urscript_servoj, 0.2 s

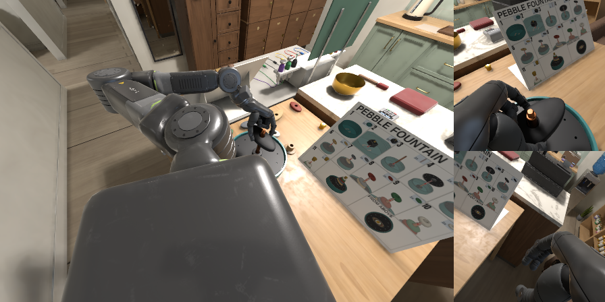R joints 92 89 -72 129 -85 68 -155, 348 -299 304, -4 13 -99, 94 33 0, 30, tips 15 24 124, 24 69 125, 6 70 125, -10 40 66, -22 40 60. L joints 102 130 -109 133 104 -51 3, 219 372 178, -4 -46 -89, -100 4 2, 35, tips 16 -13 124, 16 -81 125, 6 -45 63, -10 -42 56, -22 -41 51. Torso joints 384. Base. Head 75 56. Camera 7 68 604, 15 53 -83, 96 -26 0
servoj([1.6002, 1.5597, -1.2630, 2.2463, -1.4812, 1.1810, -2.7107]) # right
rq_move(175) # right
set_thumb([0.015, 0.024, 0.124]) # right
set_index([0.024, 0.069, 0.125]) # right
set_middle([0.006, 0.070, 0.125]) # right
set_ring([-0.010, 0.040, 0.066]) # right
set_little([-0.022, 0.040, 0.060]) # right
servoj([1.7769, 2.2605, -1.8966, 2.3275, 1.8159, -0.8952, 0.0499]) # left
rq_move(161) # left
set_thumb([0.016, -0.013, 0.124]) # left
set_index([0.016, -0.081, 0.125]) # left
set_middle([0.006, -0.045, 0.063]) # left
set_ring([-0.010, -0.042, 0.056]) # left
set_little([-0.022, -0.041, 0.051]) # left
set_torso([0.384])
set_base([0.000, 0.000, 0.0000])
set_head([1.3052, 0.9834])

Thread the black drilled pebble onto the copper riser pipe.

servoj([1.5984, 1.5601, -1.2646, 2.2464, -1.4828, 1.1786, -2.7113]) # right
set_thumb([0.015, 0.023, 0.124]) # right
set_ring([-0.010, 0.040, 0.065]) # right
set_little([-0.022, 0.040, 0.059]) # right
servoj([1.7886, 2.2448, -2.0783, 2.2835, 1.7454, -0.7741, -0.0210]) # left
rq_move(201) # left
set_thumb([0.018, -0.036, 0.120]) # left
set_index([0.018, -0.058, 0.121]) # left
set_ring([-0.011, -0.043, 0.055]) # left
set_little([-0.021, -0.041, 0.052]) # left
set_base([0.000, 0.000, -0.0001])
